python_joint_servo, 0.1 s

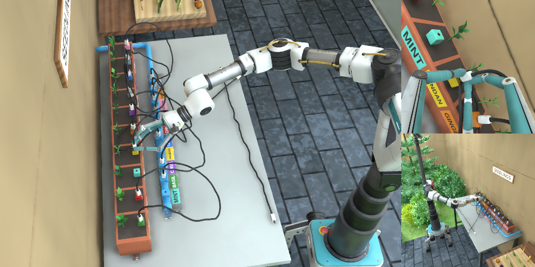R joints 71 36 -77 63 -118 17 -105, 886 -124 949, 85 34 -41, 51 -74 44, 10, tips 0 -11 197, -7 9 193, -11 6 197. Torso joints 361. Base. Camera 652 889 2294, -1 -62 -78, -100 1 0
arm.servo_j([1.233, 0.628, -1.337, 1.097, -2.062, 0.300, -1.841])
arm.gripper.move(0.010)
arm.move_thumb(0.000, -0.011, 0.197)
arm.move_index(-0.007, 0.009, 0.193)
arm.move_middle(-0.011, 0.006, 0.197)
torso.move(0.361)
base.move(0.000, 0.000, 0.000)

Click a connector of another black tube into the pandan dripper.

arm.servo_j([1.217, 0.616, -1.353, 1.065, -2.042, 0.269, -1.865])
arm.gripper.move(0.080)
arm.move_thumb(0.000, 0.036, 0.170)
arm.move_index(-0.045, -0.026, 0.159)
arm.move_middle(0.045, -0.026, 0.156)
